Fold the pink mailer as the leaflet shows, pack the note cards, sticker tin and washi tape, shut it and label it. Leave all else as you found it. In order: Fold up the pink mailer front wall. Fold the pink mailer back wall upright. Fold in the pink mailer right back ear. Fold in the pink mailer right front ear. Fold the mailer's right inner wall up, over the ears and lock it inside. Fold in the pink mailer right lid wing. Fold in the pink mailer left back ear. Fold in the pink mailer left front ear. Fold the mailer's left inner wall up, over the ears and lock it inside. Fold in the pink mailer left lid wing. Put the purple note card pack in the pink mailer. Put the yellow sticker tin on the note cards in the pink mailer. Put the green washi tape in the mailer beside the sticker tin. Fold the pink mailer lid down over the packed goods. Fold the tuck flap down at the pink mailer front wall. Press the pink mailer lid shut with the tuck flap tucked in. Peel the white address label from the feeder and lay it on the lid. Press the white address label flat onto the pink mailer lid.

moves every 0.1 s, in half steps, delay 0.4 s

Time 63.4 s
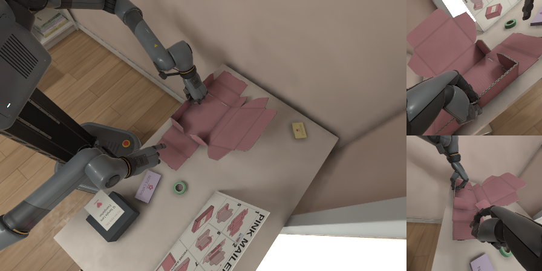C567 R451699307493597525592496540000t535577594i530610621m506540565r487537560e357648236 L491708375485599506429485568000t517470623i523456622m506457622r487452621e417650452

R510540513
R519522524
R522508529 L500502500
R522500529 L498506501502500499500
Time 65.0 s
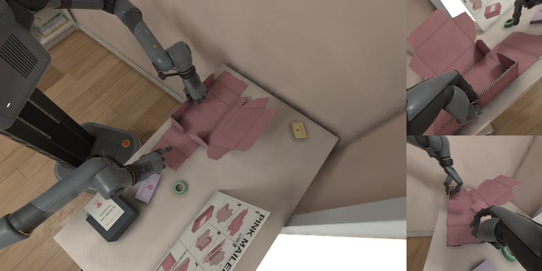C567 R461701312500591541593486533000t535577594i529610621m506540565r487537560e360655241 L491709375488599509429485569000t517470623i523456622m506457622r487452621e417650452

R471502475489496502500
R444504452480492505500
R437512449478492506500 L498504501499500503500
R447524457481492507500 L498500501496498505500
R463538473489496504500 L501492502492498510500
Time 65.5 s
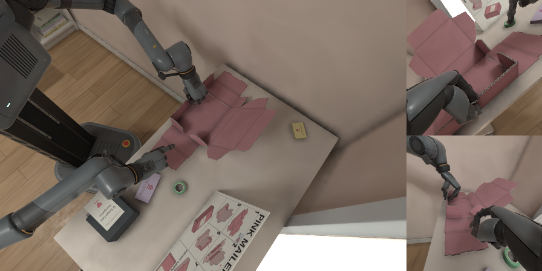C567 R461700312500591541593485532000t535577594i529610621m506540565r487537560e358653240 L491709375488599509429485569000t517470623i523456622m506457622r487452621e417650452

R480546489 L504484502490498511500
R486552496498500501500 L505478504488498512500
R489548497 L502480503488498512500
R492530498 L503488501
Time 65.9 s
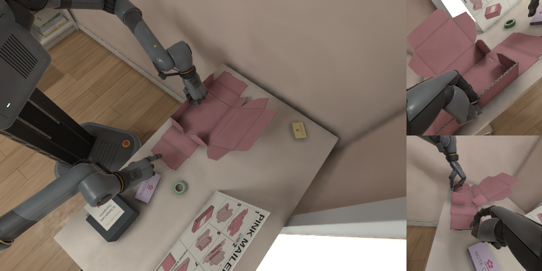C567 R448704301495596527592494539000t535577594i529610621m506540565r487537560e350647235 L491709374485599507429485569000t517470623i523456622m506457622r487452621e417650452

L500496500
L500498500
hold
hold
